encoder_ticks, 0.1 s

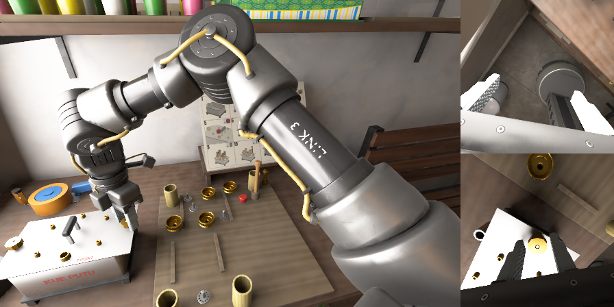R joints 123 -1 -127 85 -55 35 63, 556 -44 133, 0 0 -100, -91 -41 0, 38. L joints -9 135 30 126 -72 44 155, 361 396 281, 0 0 -100, 10 -99 0, 110. Torso joints 602. Base. Head -34 32. Camera 124 -50 540, 70 -48 -52, -56 -83 0
3444,2033,605,3020,1425,2448,2764,38,1947,3581,2389,3477,1231,2548,3809,110,602,0,0,2048,1657,2408

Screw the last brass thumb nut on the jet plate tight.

3463,2024,566,3031,1479,2463,2465,38,1948,3580,2389,3478,1231,2548,3809,110,602,0,0,2048,1657,2408
